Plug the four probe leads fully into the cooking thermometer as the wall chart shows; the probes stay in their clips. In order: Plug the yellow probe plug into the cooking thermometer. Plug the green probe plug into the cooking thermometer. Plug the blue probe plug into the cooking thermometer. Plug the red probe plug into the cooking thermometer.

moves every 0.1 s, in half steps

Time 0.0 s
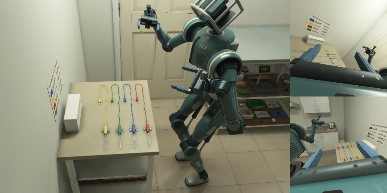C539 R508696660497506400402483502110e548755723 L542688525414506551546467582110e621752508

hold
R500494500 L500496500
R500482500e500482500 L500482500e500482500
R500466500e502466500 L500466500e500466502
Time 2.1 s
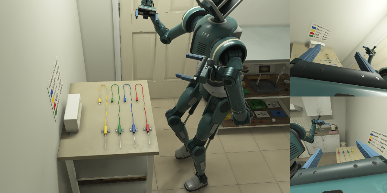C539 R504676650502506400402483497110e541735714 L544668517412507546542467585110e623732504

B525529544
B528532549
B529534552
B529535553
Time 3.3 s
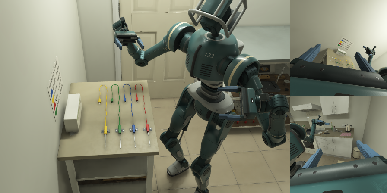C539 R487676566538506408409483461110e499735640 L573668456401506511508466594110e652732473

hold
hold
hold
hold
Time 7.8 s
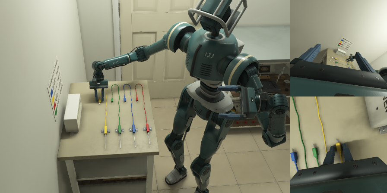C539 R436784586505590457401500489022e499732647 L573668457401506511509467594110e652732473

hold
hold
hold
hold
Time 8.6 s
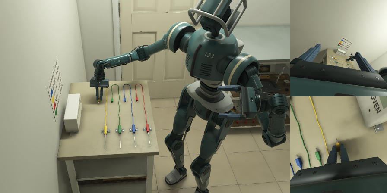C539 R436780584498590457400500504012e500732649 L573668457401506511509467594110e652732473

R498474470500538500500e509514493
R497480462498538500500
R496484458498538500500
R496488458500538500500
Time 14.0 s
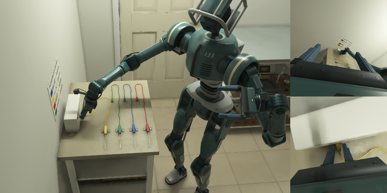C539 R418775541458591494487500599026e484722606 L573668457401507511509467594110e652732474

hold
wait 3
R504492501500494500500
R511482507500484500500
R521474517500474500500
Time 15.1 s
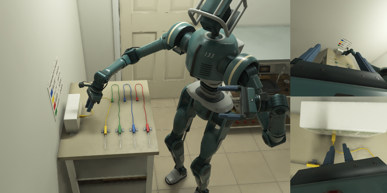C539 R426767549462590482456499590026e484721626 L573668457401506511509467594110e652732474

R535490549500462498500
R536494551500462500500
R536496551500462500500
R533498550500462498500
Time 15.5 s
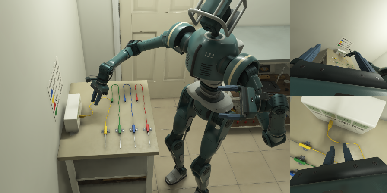C539 R434766561469591471432500573026e487717644 L573668457401506511509467594110e652732474

R533500550500462498500
R534502552500462500500
R534502552500462500500
R534504552502464500500
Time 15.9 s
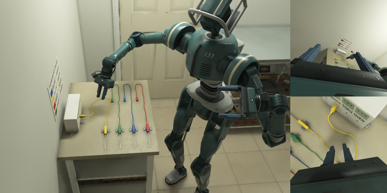C539 R442766573478591463414500550026e491709658 L573668457401506511509467594110e652732474

R534508552502464500500
R534510552500462498500
R531512550500462498500
R531514548500462500500
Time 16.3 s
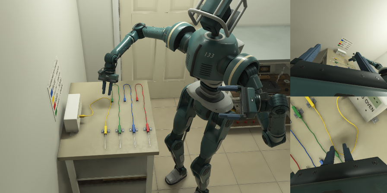C539 R449768584490591459403500524026e496699668 L573668457401506511509467594110e652732474

R531518546500462500500
R525520537500462500500
R520520525502464500500
R512518512502474500500
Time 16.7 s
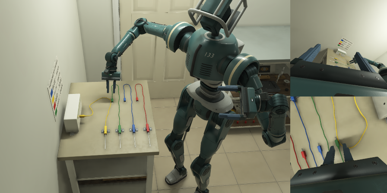C539 R455772593501591458400500496026e498694671 L573668457401506511509467594110e652732474

R506514501500484500500
R502508500500492498500
hold
hold
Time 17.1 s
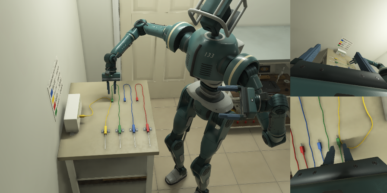C539 R455774593505591458401500489026e497696670 L573668457401506511509467594110e652732474

hold
R503512492
R504526483
R501536482
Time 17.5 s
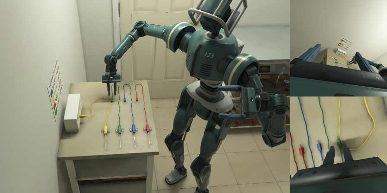C539 R456777591505591458401500489026e497699669 L573668457401506511509467594110e652732474

R500536484
R500526488500500502500
R501516492
hold
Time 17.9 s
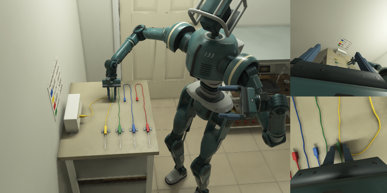C539 R456783588504591458401500489026e496704667 L573668457401507511509467594110e652732474

hold
R500500502500500500474
hold
hold
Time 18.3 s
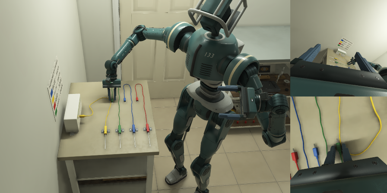C539 R456783588504591458401500489018e496704667 L573668457401506511509467594110e652732474

hold
hold
hold
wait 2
R500494500500506500500
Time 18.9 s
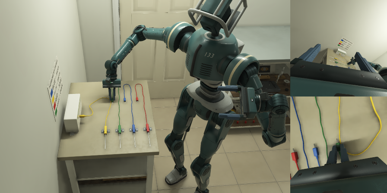C539 R456783588504591458401500489012e496704667 L573668457401506511509467594110e652732474

R500486498500516500500
R495474497500526500500
R493466493500534500500
R486462488500538500500
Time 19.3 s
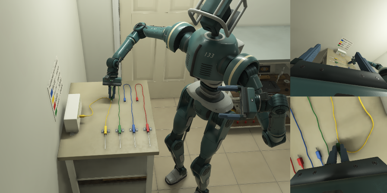C539 R455778588497591458400500507012e497700669 L573668457401506511509467594110e652732474

R481464482500538500500
R475468481500538500500
R473474478498538500500
R470480476498538500500
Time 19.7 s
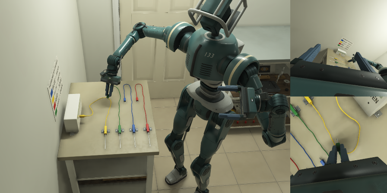C539 R450771583485591461407500536012e496700668 L573668457401506511509467594110e652732474

R468484474500538500500
R466490475500538500500
R464492475500538502500
R464494477500538502500
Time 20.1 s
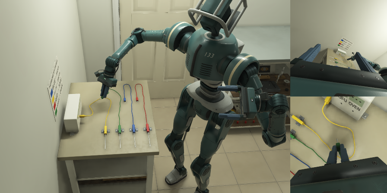C539 R443768577474591467421500561012e493707661 L573668457401507511508467594110e652732474

R464498477500540500500
R464502475500538500500
R462506475500538500500
R462510477500538500500
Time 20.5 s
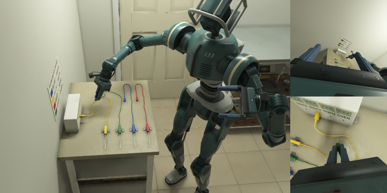C539 R435768572466591476442500582012e490715651 L573668457401507511508467594110e652732474

R465512479500538502500
R467514482500538502500
R468516486500538500500
R472518490498536500500
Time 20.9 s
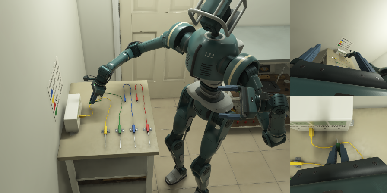C539 R427772568460591487469500595012e487721640 L573668457401507511508467594110e652732474

R479516493498534502500
R485512496500526502500
R492508499500516500500
R498502500500508500500
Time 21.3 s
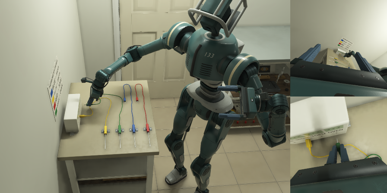C539 R423775566458591495488500599012e487724633 L573668457401507511508467594110e652732474

hold
R500500498
hold
hold
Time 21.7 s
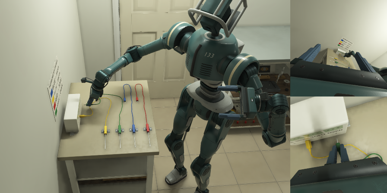C539 R423775566458591496489500599012e487724633 L573668457401507511509467594110e652732474

R496500501500500498500
R492500501500498498500
R490500499500498498500
R488500500500498498500
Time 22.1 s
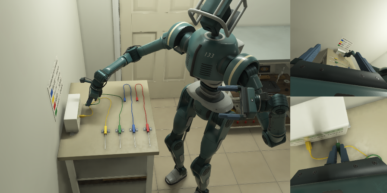C539 R422775566459591495488500599012e486723632 L573668457401506511509467594110e652732474

R488500502
R490500499
R490500499
R490500499
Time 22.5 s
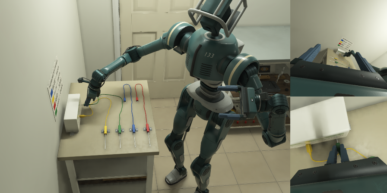C539 R419775566460591495488500599012e486723630 L573668457401506511509467594110e652732474

R490500499
R488500500
R488500498500500500500
R486500498
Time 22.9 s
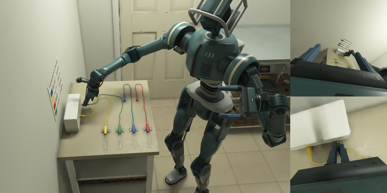C539 R417775566460592495488500599012e485723629 L573668457401506511509467594110e652732474

R484500498
R484502498
R480502499
R477502497
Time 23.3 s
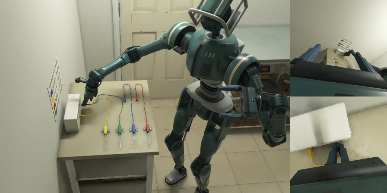C539 R416775566461592495488500599012e484722627 L573668457401506511509467594110e652732474

R486502498
R494500499
R498500500
R502500500
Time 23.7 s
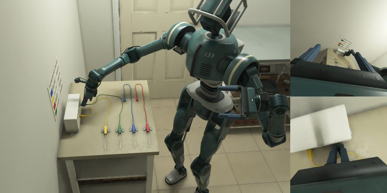C539 R415775566460592495488500599012e484722627 L573668457401506511509467594110e652732474

R504500499
R504500499
hold
hold
R502500500500500498514
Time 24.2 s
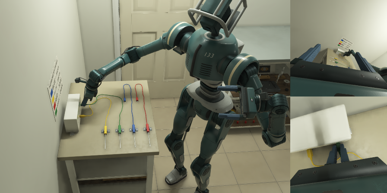C539 R415775566459591495488500599012e485722628 L573668457401507511508467594110e652732474

hold
hold
hold
hold
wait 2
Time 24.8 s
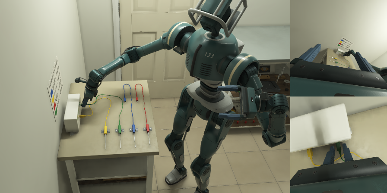C539 R416775566460592495488500599026e485722628 L573668457401506511509467594110e652732474

R504492501502492500500
R510484503500484500500
R525476508500474500500
R538470515500466500500
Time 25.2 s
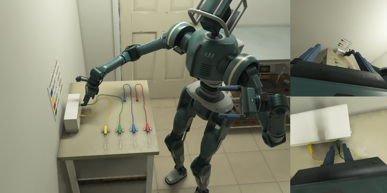C539 R419771567461592491476500597026e485721633 L573668457401507511509467594110e652732474

R548472521500462500500
R554478525500462500500
R556484526500462500500
R556490526500462500500
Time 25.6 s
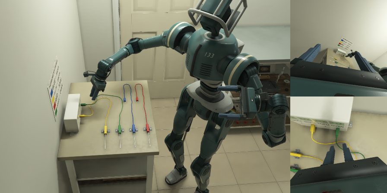C539 R430766573465591480450499586026e488716649 L573668457401506511509467594110e652732474

R557494528500462498500
R557496528500462498500
R557498528500462500500
R557500528500462500500
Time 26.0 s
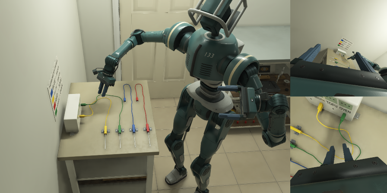C539 R443765579472591470427500568026e493707662 L573668457401506511509467594110e652732474

R557502528500462498500
R555506529500462498500
R555508531500462500500
R557508530500462500500
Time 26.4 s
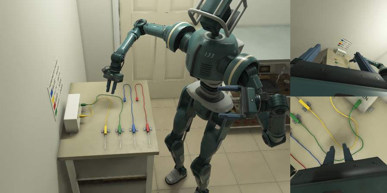C539 R455766586482591463410500544026e498694671 L573668457401506511509467594110e652732474

R557510528500462500500
R554514527500462500500
R554516525502464498500
R552518523502464498500
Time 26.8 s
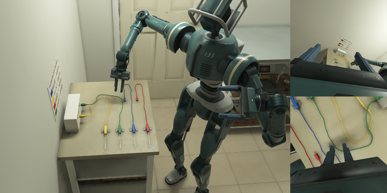C539 R468769593493591460401500517026e500682675 L573668457401506511509467594110e652732474

R543520518500462500500
R532522512500464500500
R519518503500474500500
R508514499500484498500
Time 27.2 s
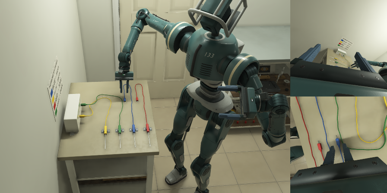C539 R475773595503591459400499492026e501681675 L573668457401506511509467594110e652732474

R502508500500492498500
hold
hold
R501512492
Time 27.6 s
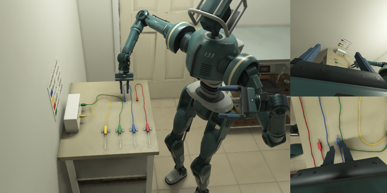C539 R475774595505591459401500488026e501682675 L573668457401506511509467594110e652732474

R502526486
R502534484
R502534484
R500526488
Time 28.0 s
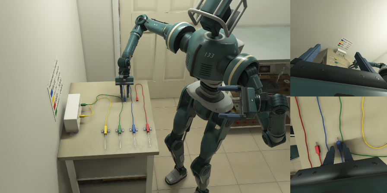C539 R476781592505591459401500488026e500691673 L573668457401507511509467594110e652732474

R499516492500502502500
hold
R502502498500500500500
hold
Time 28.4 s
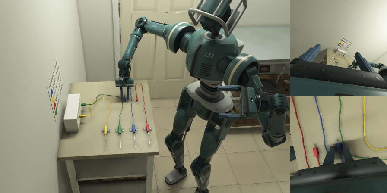C539 R476783591504591459401500489026e499693673 L573668457401507511509467594110e652732474

R500500500500500500474
hold
hold
hold
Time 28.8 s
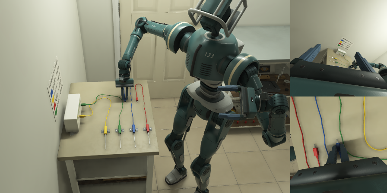C539 R476783591504591459401500489012e499693673 L573668457401506511509467594110e652732474

hold
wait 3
R498488498500508500500
R495476495500516500500
R487464480500526500500
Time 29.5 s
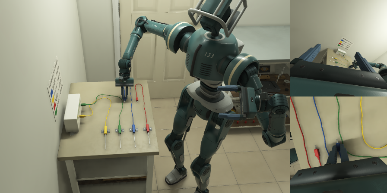C539 R475780590502591459400500495012e499692673 L573668457401506511509467594110e652732474

R477458465500534500500
R467460452500538500500
R462468445500538500500
R457476439498538500500
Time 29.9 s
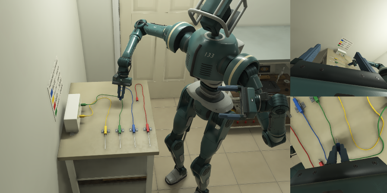C539 R469772580491591460402500522012e498698670 L573668457401506511509467594110e652732474

R457484439498538500500
R457488439500538502500
R455490440500540502500
R455492438500538500500
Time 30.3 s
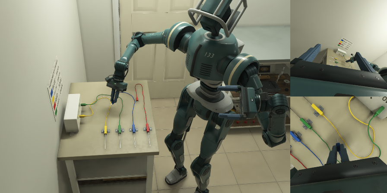C539 R459769566479591464413500550012e493714658 L573668457401507511508467594110e652732474

R455496440500538500500e475546423
R455498440500538502500
R453500440498538502500
R453502440498538500500
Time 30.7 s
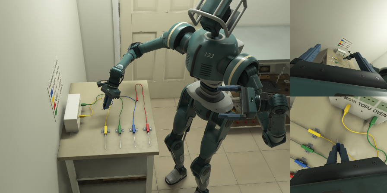C539 R449768552470591472431500572012e489723640 L573668457401507511508467594110e652732473

R453504440500538500500
R451508442500538502500
R450510445500538502500
R450514447500538500500
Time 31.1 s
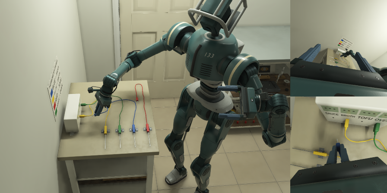C539 R438770539463591482455499589012e486727619 L573668457401507511508467594110e652732473

R452516450498538500500
R458518462498536502500e497486424
R466520475500534502500e495478440
R476516487500526500500e496480458
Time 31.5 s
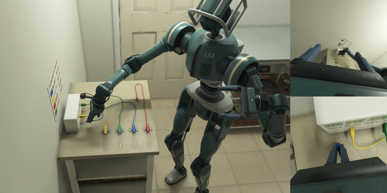C539 R429774530459591493482499598012e486724601 L573668457401507511508467594110e652732473

R485510494498516500500e497488478
R494506499e497494492
R498502500500502500500
hold
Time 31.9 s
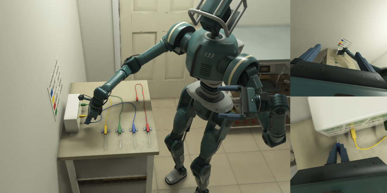C539 R427775529459591496489500599012e485722598 L573668457401507511509467594110e652732473

hold
hold
R496500503
R492498501500498498500
R490496501
